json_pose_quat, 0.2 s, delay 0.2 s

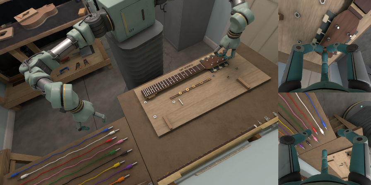R 420 -483 165, 0 0 -100, -36 93 0, 80, tips 0 -48 147, 42 24 147, -42 24 147. L 497 344 82, 0 0 -100, -64 -77 0, 10, tips 0 14 132, 11 -6 132, -11 -6 132. Base. Camera 779 -344 739, -51 17 -84, 55 82 -16
{"right": {"position": [0.420, -0.483, 0.165], "rotation": [0.002, -0.183, 0.983, 0.000], "gripper": 0.080, "thumb": [0.000, -0.048, 0.147], "index": [0.042, 0.024, 0.147], "middle": [-0.042, 0.024, 0.147]}, "left": {"position": [0.497, 0.344, 0.082], "rotation": [0.001, 0.941, -0.339, 0.001], "gripper": 0.010, "thumb": [0.000, 0.014, 0.132], "index": [0.011, -0.006, 0.132], "middle": [-0.011, -0.006, 0.132]}, "base": [0.000, 0.000, 0.000]}

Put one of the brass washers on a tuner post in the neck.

{"left": {"position": [0.497, 0.367, 0.078], "rotation": [-0.001, 0.941, -0.339, 0.000], "gripper": 0.000, "thumb": [0.000, 0.012, 0.131], "index": [0.009, -0.005, 0.132], "middle": [-0.009, -0.005, 0.130]}}
